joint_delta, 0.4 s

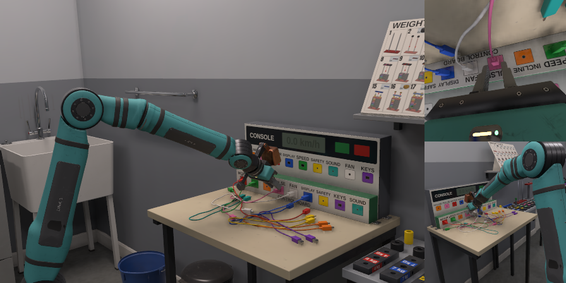R joints 4 12 104 42 22 -53, 903 3 63, 72 21 -66, -27 96 0, 27. Camera 67 -1405 531, 38 91 -18, 92 -39 -4

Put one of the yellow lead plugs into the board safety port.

R554478498495535494500
